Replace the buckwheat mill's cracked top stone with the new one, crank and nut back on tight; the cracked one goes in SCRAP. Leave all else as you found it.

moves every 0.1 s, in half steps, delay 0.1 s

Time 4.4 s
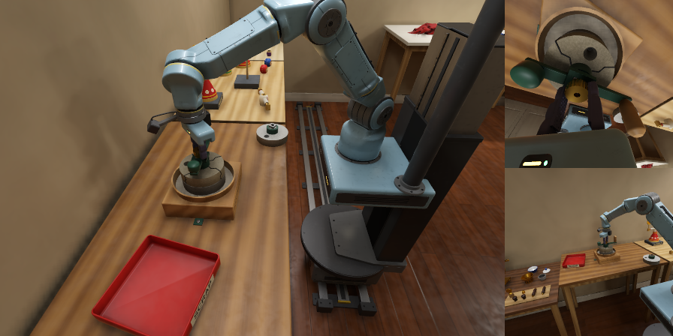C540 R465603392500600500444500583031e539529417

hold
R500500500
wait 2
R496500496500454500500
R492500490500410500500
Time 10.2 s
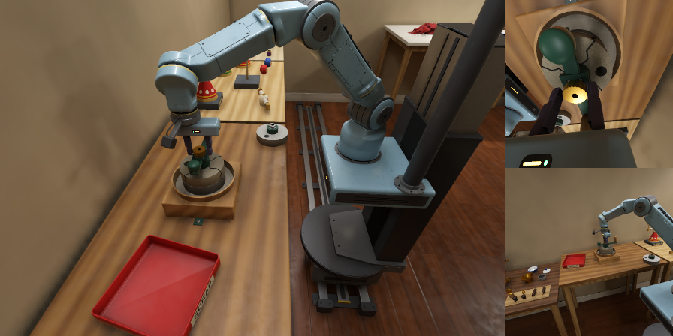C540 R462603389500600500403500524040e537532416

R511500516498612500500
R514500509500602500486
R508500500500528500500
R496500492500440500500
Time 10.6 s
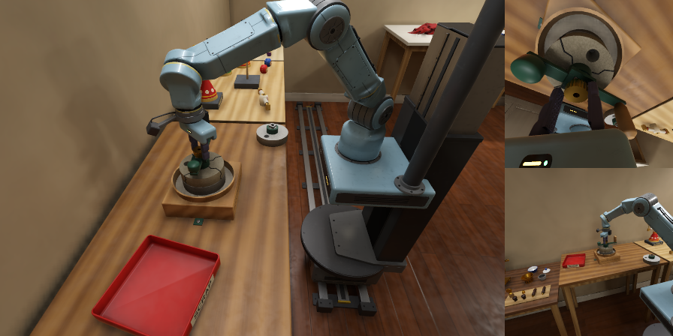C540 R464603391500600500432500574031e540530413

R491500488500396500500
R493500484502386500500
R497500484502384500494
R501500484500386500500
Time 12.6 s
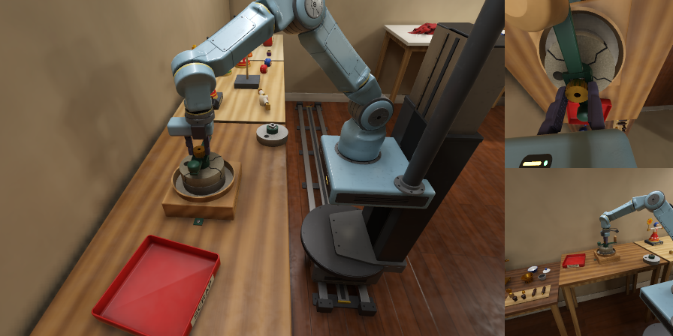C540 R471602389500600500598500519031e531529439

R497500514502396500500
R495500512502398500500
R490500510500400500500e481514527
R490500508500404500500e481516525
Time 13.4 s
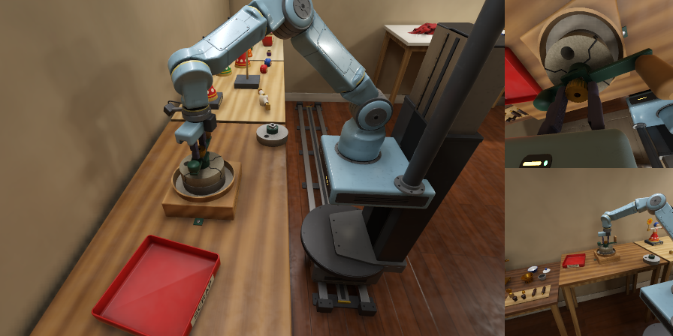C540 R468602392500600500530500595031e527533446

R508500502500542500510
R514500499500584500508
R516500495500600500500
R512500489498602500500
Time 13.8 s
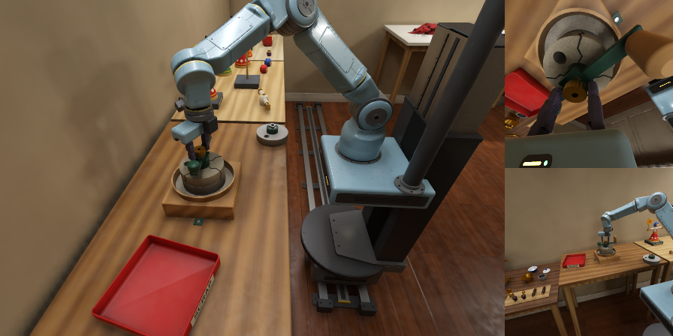C540 R470602392500600500572500569041e530530444

R509500486498602500500
R507500486500602500500
R503500484500604500500
R499498482500604500500
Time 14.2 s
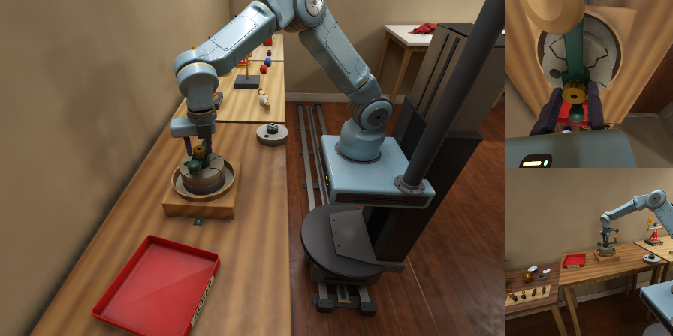C540 R472602389500600500600500498039e533528438

R495500482500606500500
R491500482498608500500e501504474
R489500486498606500500
R485500489500610500500
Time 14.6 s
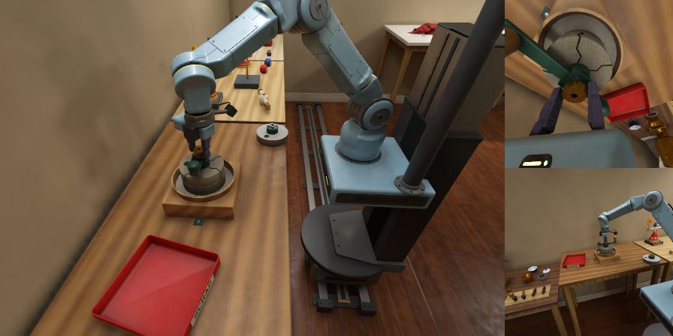C540 R470602385500600499568499426039e534529432

R486500491500610500500
R482500495500614500500
R482500499500614500500
R482500501500612500500
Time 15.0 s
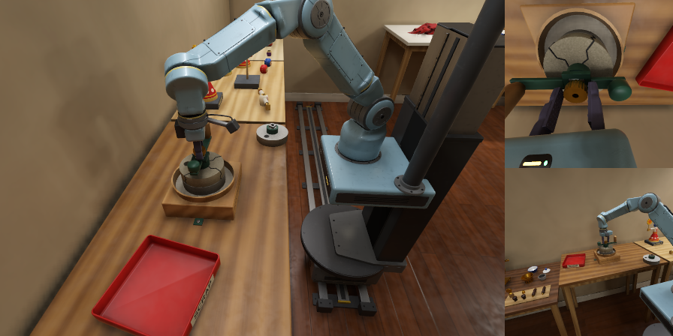C540 R466602384500600500489500401039e534530425

R482500507498610500500
R482502511498612502500
R487500513500612500500
R491498514500612500500
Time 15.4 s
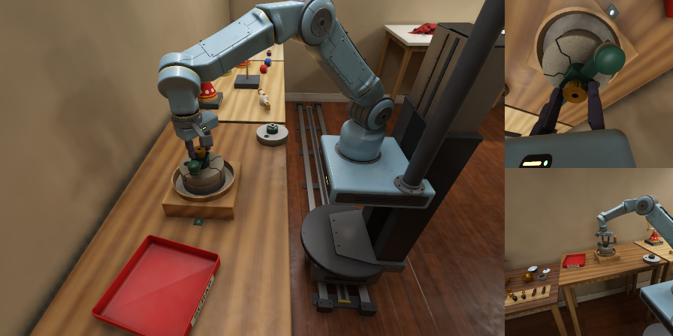C540 R463602386500600500418500442039e535532420

R493500518500612500500
R497500520498612500500
R501500518498612500500
R505500518500612500500e516492489
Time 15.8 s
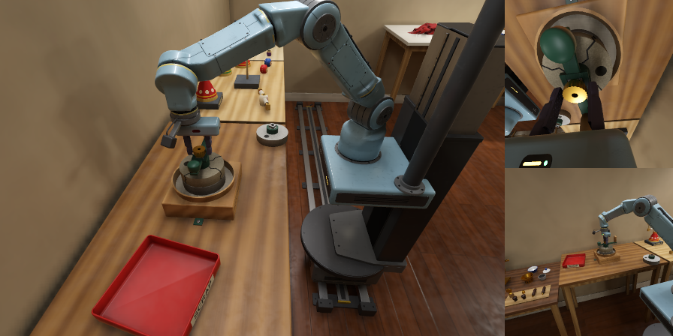C540 R462602390500600500403500522039e537532416

R511500514500612500500e517492487
R515500511500602502487
R508500502500532502500
R496500492500444500500
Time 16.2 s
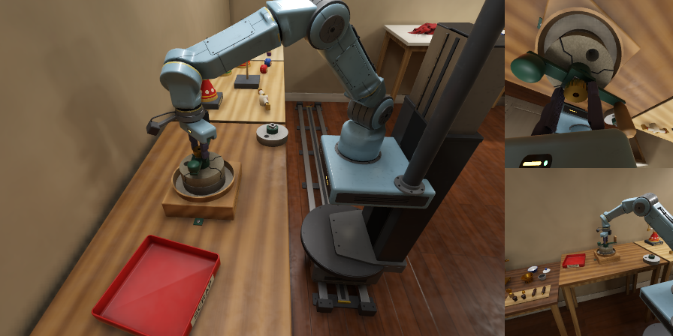C540 R464602392500600500433500574031e540530414

R491500488500398498500
R493500484502386500500
R497500484502384500494
R499500482500384500500
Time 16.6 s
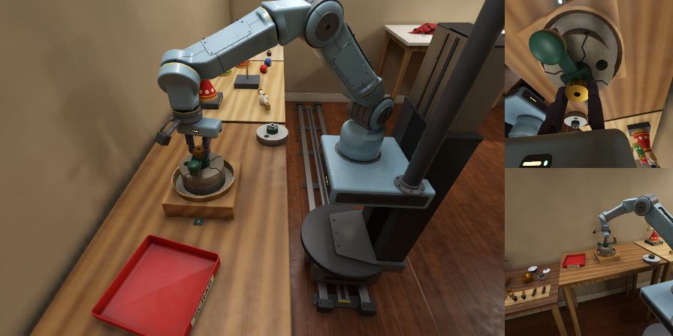C540 R463602389500600500400500503031e537531418

R503500484500388500500
R507500484502388500500
R511500485502388498500
R514500489502388498500
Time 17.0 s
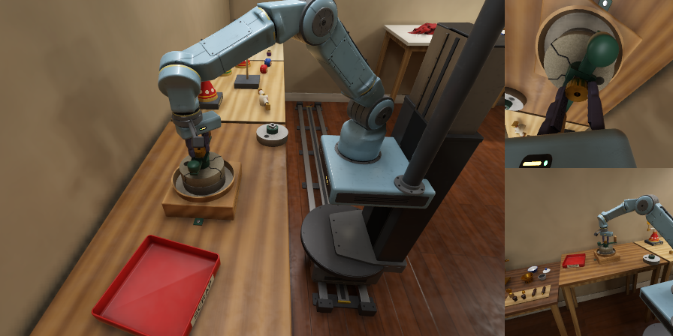C540 R464602386499600500432500427031e535531422

R516500491502388498500
R518500495502386498500
R518500497502388498500
R518500501502388500500
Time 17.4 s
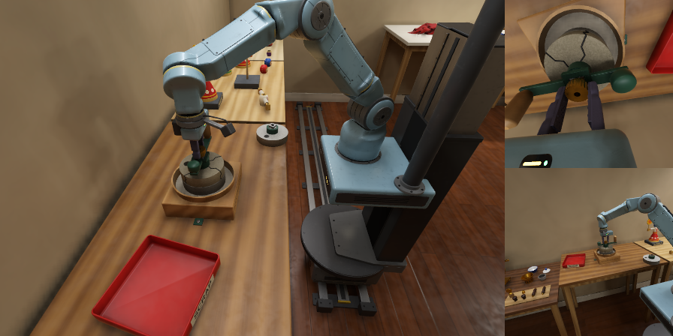C540 R467602385500600500511500401031e534530427

R518500505502390500500e495494532
R516500509502388500500
R515500511502392500500
R511500514502394500500
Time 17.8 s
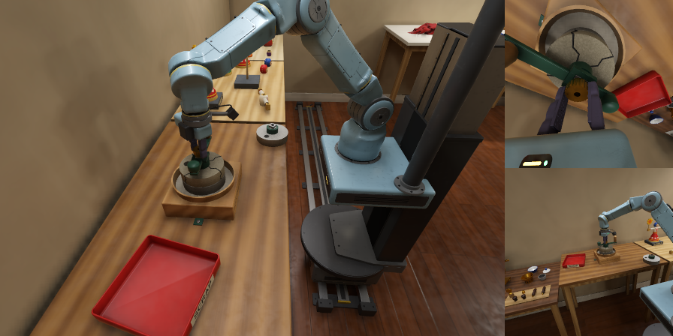C540 R470602386500600499581500442031e533529433

R509500516504394500500
R505500516504394500500
R501500516502396500500
R499500516502398500500
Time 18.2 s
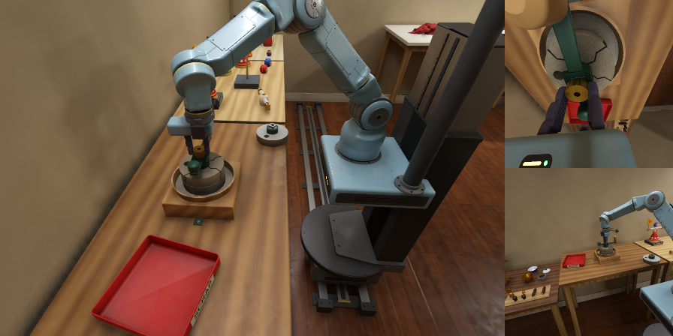C540 R471602389500600500598500518031e531529439

R495500514502398500500
R493500514502400500500
R491500512500398500500
R488500511502400500500e481516525
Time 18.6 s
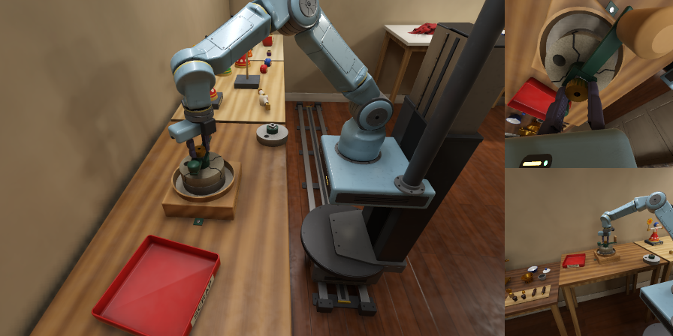C540 R469602391500600500558500581031e529531444

R490500506502430500500
R496502504500470500500
R498502502
hold
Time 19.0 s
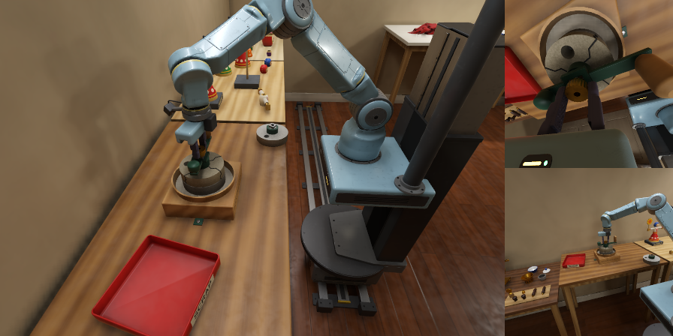C540 R468602392500600500530500595031e527533446

R500502502500502500510
R504502502500532500508
R510500500500572500500
R516498495500594500500
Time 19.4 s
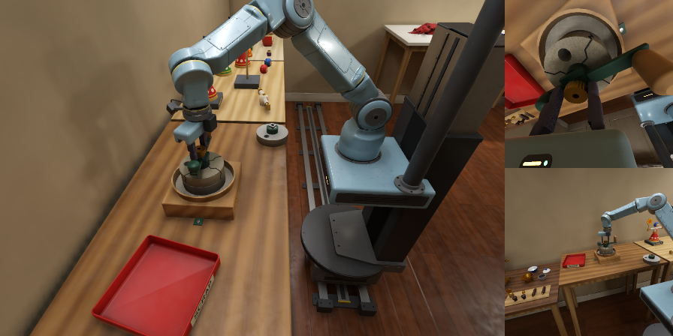C540 R469602392500600500553500585039e528531445

R514500491500600500500
R509500488500602500500
R507500484498604500500
R505500482498604500500
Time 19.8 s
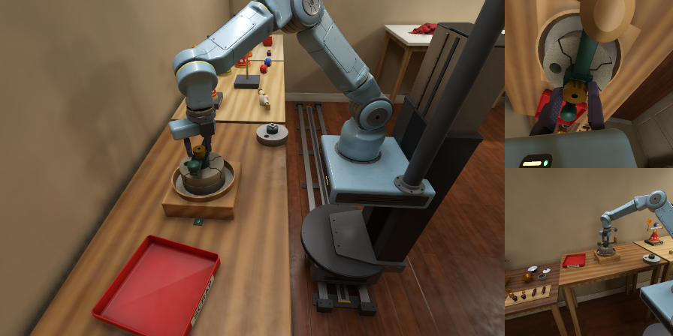C540 R472602390500600500597500525039e532529440

R501500482500606500500
R497498482500606500500
R493498484500608500500
R489500486500608500500
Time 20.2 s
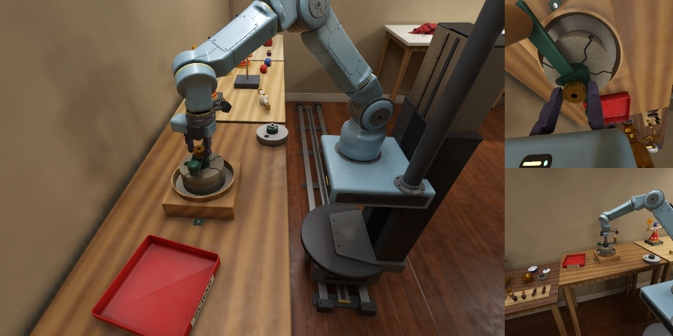C540 R471602386500600500585500447039e534528433

R487502487500608500500
R483500489500610500500e499510476
R482500493500612500500
R482500499498612500500
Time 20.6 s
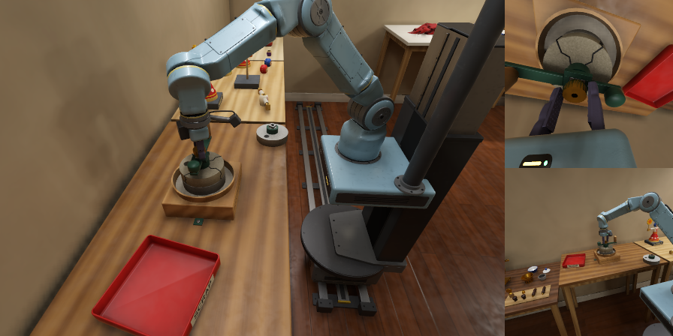C540 R468602384500600500518500402039e534530427

R482500501498614502500
R482500505500612500500
R484502509500612500500
R487502513500612500500
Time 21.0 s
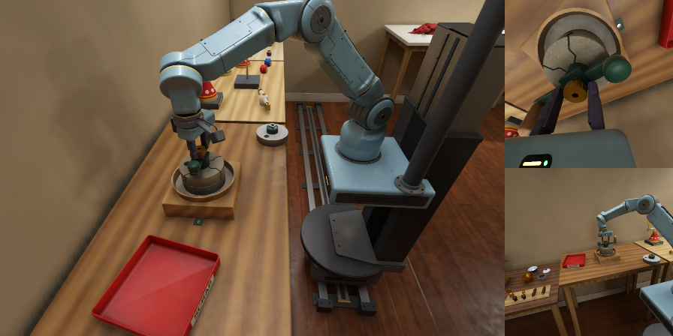C540 R464602385500600500437500422039e534531422

R489498515498612500500
R491500516498612500500
R497500518500612500500
R501500520500614500500
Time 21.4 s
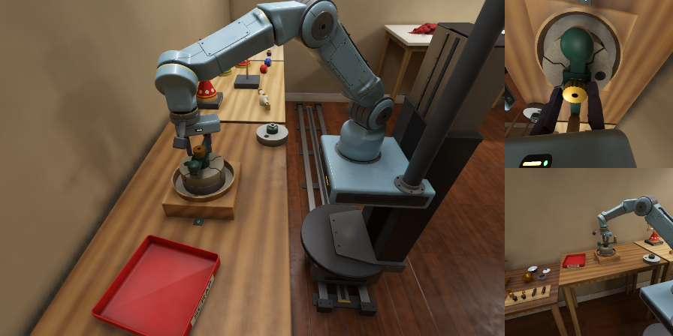C540 R462602388500600500400500496039e536532418

R505500518498612500500
R509500516498610502500
R513500511500610502500
R508498504500558500487
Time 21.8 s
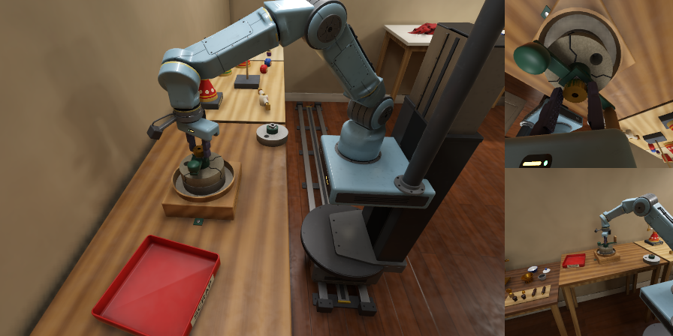C540 R464602392500600500430500572039e540530413

R500500496500470498500
R494500490500408500500
R493500486502388500500
R495500484502386500500e481504525
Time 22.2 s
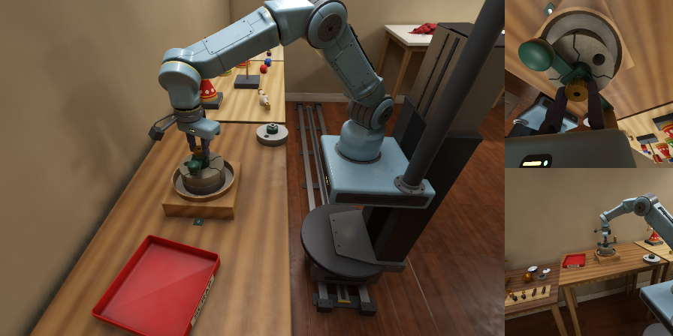C540 R463602390500600500405500530031e538531416

R499500484500386500493
R503500484500386500504
R507500484502388500500
R509500486502388498500
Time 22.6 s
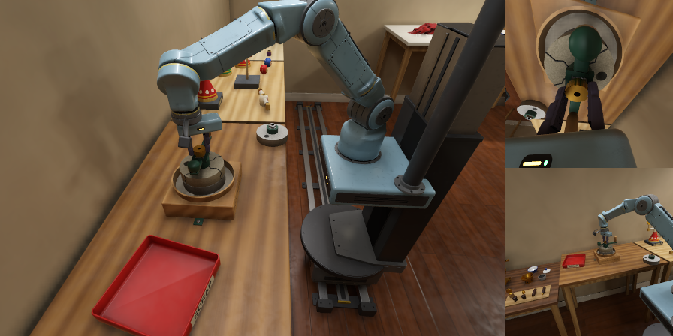C540 R463602387499600500414500449031e535531421

R513500487500386498500
R516500491500386500500
R518500493502386500500
R518500497502388498500
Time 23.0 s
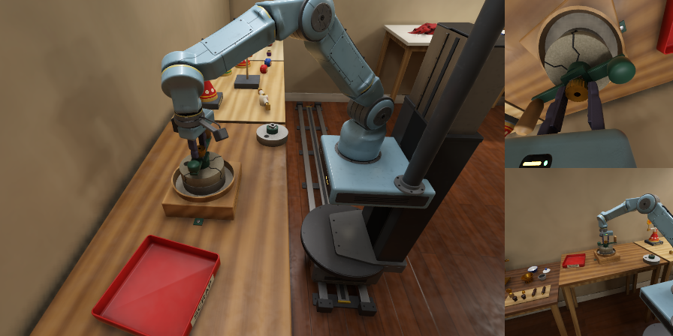C540 R466602385499600500482500402031e534530425

R516500501502386498500
R516500503502386500500
R514500507502390500500
R512500509502390500500
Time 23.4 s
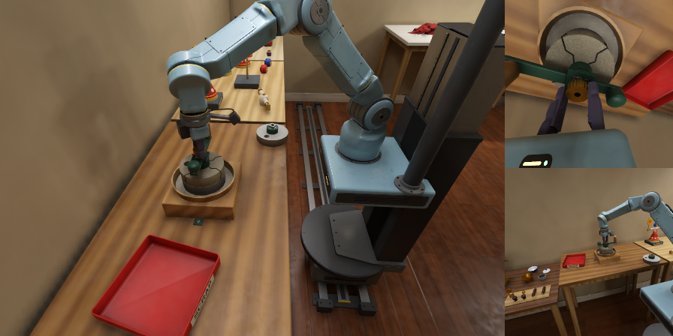C540 R469602385500600500563500422031e534529431

R511500512502394500500e492500534
R509500514502392500500
R505500514502394500500
R503500514502394500500
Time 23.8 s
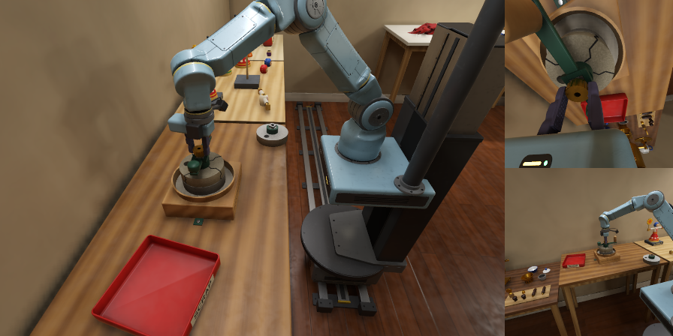C540 R471602388500600500600500491031e532529438

R501500514502396500500
R497500514502396500500
R495500512502396500500
R492500510500398500500
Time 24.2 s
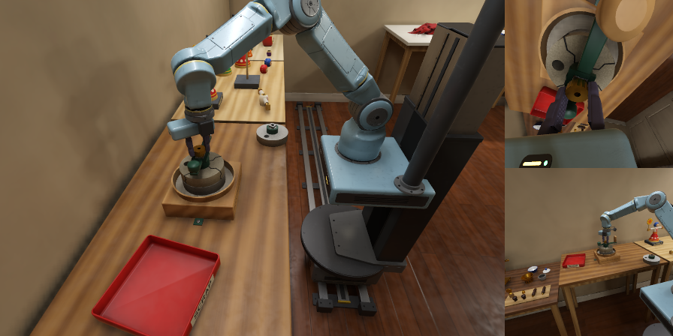C540 R470602391500600500576500565031e530530443

R490500508502402500500
R492500506502422500500
R496500504500458498500
hold
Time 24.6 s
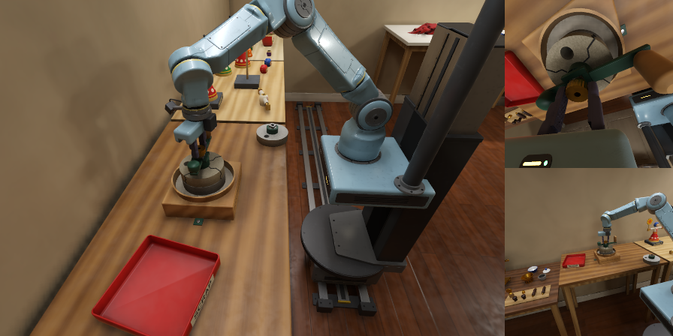C540 R468602392500600500531500595031e527532446

hold
R508500500500542500510
R516500499500584500508
R516498497500598500500e516486489
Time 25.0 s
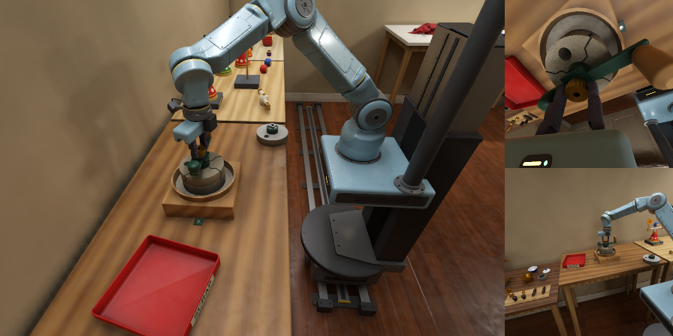C540 R470601392500600500557500582040e529531445

R512500491498600500500e513490485
R507500486498600500500e513490477
R507500484500600500500
R503500484500600500500
